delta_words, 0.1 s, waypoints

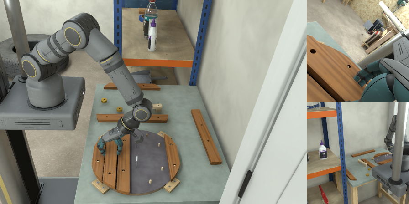R -104 719 680, -1 100 -1, -100 -1 -7, 37, tips 13 13 104, 18 63 105, 4 63 106. Base. Camera 759, 4 58 81, 100 -7 0

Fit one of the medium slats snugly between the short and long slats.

R right 1 up 5 away 3 tipaway 1 tipright 1 open 7t500495500i500505500m500506500 B500500500
